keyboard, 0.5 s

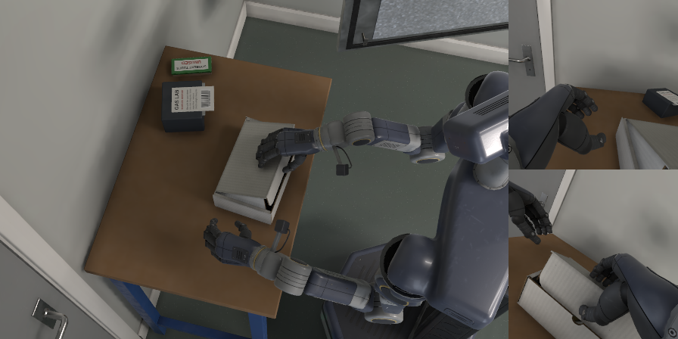R 11 1508 698, -46 88 -13, -89 -46 7, 52, tips 16 14 124, 21 82 125, 4 81 125, -12 79 121, -28 78 109. L -106 1504 541, -21 65 73, 97 24 7, 41, tips 15 -19 124, 21 -75 126, 4 -75 126, -12 -75 122, -28 -77 109. Base. Camera 2525, -2 91 41, 100 3 0

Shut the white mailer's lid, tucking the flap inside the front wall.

R> d7 f2 s1 i1 q2 l8 x1 thumb 1 -5 1 index 0 3 0 middle -1 4 0 L> a27 r7 w12 k3 e18 j6 z3 thumb 0 2 0 index 0 -2 0 middle 0 -2 0 ring 0 -2 0 little 0 -1 0
